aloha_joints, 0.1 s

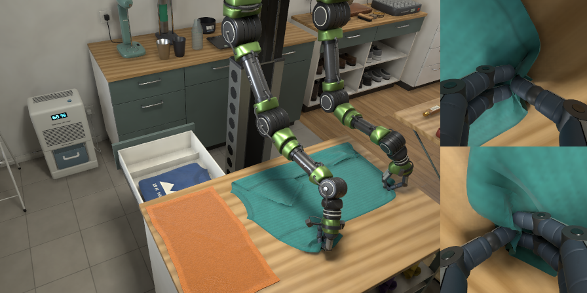R joints -6 34 50 -25 -54 -137, 715 -193 814, -3 2 -100, -88 47 4, 0, tips 0 -6 140, 12 7 143, -12 7 143. L joints 0 15 80 -27 -68 -132, 609 266 815, -2 -2 -100, 72 69 -3, 0, tips 0 6 140, 12 -8 143, -12 -8 143. Torso joints 657. Base. Camera 1254 -918 1901, -69 37 -62, 45 89 2
[0.002, 0.270, 1.394, -0.476, -1.187, -2.308, 0.00, 0.000, 0.006, 0.140, 0.012, -0.008, 0.143, -0.012, -0.008, 0.143, -0.098, 0.599, 0.879, -0.429, -0.946, -2.397, 0.00, 0.000, -0.006, 0.140, 0.012, 0.007, 0.143, -0.012, 0.007, 0.143, 0.657, 0.000, 0.000, 0.000]

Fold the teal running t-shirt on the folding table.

[0.001, 0.269, 1.392, -0.477, -1.187, -2.305, 0.00, 0.000, -0.014, 0.129, 0.012, 0.011, 0.135, -0.012, 0.010, 0.135, -0.100, 0.594, 0.886, -0.429, -0.949, -2.397, 0.00, 0.000, 0.013, 0.129, 0.012, -0.009, 0.135, -0.012, -0.009, 0.135, 0.657, 0.000, 0.000, 0.000]
